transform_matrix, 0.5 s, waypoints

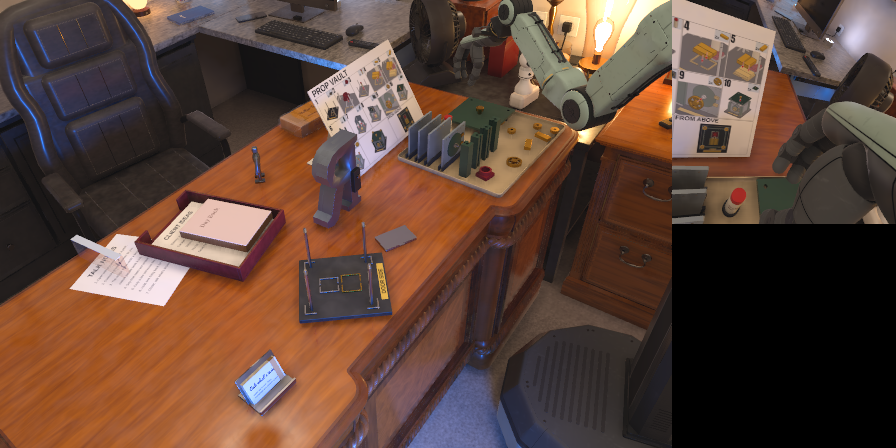R 576 -432 221, 11 12 -99, 67 -74 -1, 40, tips 20 27 149, 31 86 150, 8 86 150, -13 48 79. Base. Camera 272 1117 983, 35 -68 -65, -92 -40 -8
matrix: 0.732 0.672 0.114 0.576 0.662 -0.740 0.119 -0.432 0.164 -0.011 -0.986 0.221; gripper: 0.040; thumb: 0.020 0.027 0.149; index: 0.031 0.086 0.150; middle: 0.008 0.086 0.150; ring: -0.013 0.048 0.079
base: 0.000 0.000 0.000

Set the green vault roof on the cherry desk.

matrix: 0.729 0.684 -0.003 0.547 0.684 -0.729 0.000 -0.560 -0.002 -0.002 -1.000 0.089; thumb: 0.020 0.028 0.148; ring: -0.014 0.048 0.080
